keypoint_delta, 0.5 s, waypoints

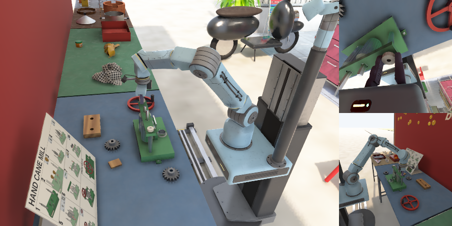R -96 680 1112, 1 100 1, 5 -1 100, 26. Base. Camera 1650, 3 57 82, 100 -5 0

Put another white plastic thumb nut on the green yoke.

R512500492470500526528501469 B500500500
